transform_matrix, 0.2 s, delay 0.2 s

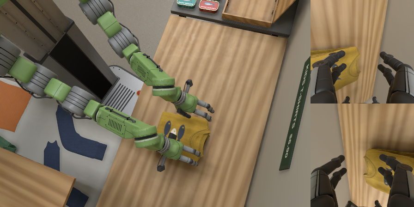R 752 -111 985, 48 12 -87, -84 -23 -50, 83, tips 18 -50 147, 18 50 147, -18 49 147, -18 -50 147. L 705 65 985, 48 13 -87, 84 22 50, 84, tips 18 50 147, 18 -50 147, -18 -50 147, -18 50 147. Base. Camera 865 -171 2052, -30 15 -94, 81 56 -17
right matrix: 0.259 -0.838 0.480 0.752 -0.966 -0.227 0.125 -0.111 0.004 -0.496 -0.868 0.985; gripper: 0.083; thumb: 0.018 -0.050 0.147; index: 0.018 0.050 0.147; middle: -0.018 0.049 0.147; ring: -0.018 -0.050 0.147
left matrix: -0.257 0.837 0.482 0.705 0.966 0.224 0.127 0.065 -0.001 0.499 -0.867 0.985; gripper: 0.084; thumb: 0.018 0.050 0.147; index: 0.018 -0.050 0.147; middle: -0.018 -0.050 0.147; ring: -0.018 0.050 0.147
base: 0.000 0.000 0.000

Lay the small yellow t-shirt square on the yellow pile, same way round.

right matrix: 0.258 -0.850 0.458 0.720 -0.966 -0.228 0.121 -0.112 0.002 -0.474 -0.880 0.984; gripper: 0.076; thumb: 0.018 -0.047 0.147; index: 0.018 0.049 0.147; middle: -0.018 0.048 0.147; ring: -0.018 -0.047 0.147
left matrix: -0.258 0.850 0.460 0.677 0.966 0.226 0.123 0.047 0.001 0.476 -0.879 0.984; gripper: 0.077; thumb: 0.018 0.047 0.147; index: 0.018 -0.050 0.146; middle: -0.018 -0.049 0.147; ring: -0.018 0.049 0.147
